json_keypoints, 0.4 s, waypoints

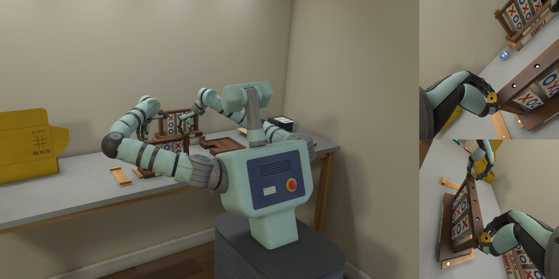R 604 65 973, 0 0 -100, 69 72 0, 20, tips 13 23 104, 19 56 105, 4 56 105. L 601 276 972, -1 1 -100, -100 -9 1, 20, tips 13 -23 104, 18 -56 105, 3 -56 104. Base. Camera -873 755 1526, 82 -46 -34, -48 -88 2
{"right": {"points": [603.6, 64.7, 1092.8, 590.0, 50.4, 972.8, 617.6, 79.1, 972.9], "thumb": [12.5, 23.2, 104.3], "index": [18.5, 55.6, 104.8], "middle": [3.5, 55.8, 104.6]}, "left": {"points": [601.5, 274.7, 1091.6, 580.9, 274.0, 971.7, 620.5, 277.7, 971.5], "thumb": [13.4, -23.3, 104.1], "index": [17.7, -55.6, 105.2], "middle": [3.3, -55.7, 104.3]}, "base": [0.0, 0.0, 0.000]}

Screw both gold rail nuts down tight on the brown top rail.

{"right": {"points": [604.9, 65.5, 1093.1, 592.5, 64.6, 973.1, 617.7, 66.3, 973.2], "thumb": [14.0, 34.7, 101.4], "index": [17.8, 49.1, 103.0], "middle": [3.6, 53.0, 103.7]}, "left": {"points": [601.2, 276.0, 1092.3, 591.4, 283.5, 972.3, 611.1, 268.4, 972.3], "thumb": [13.6, -32.8, 101.8], "index": [17.2, -47.8, 102.9], "middle": [3.5, -54.7, 104.0]}, "base": [0.1, 0.1, 0.000]}
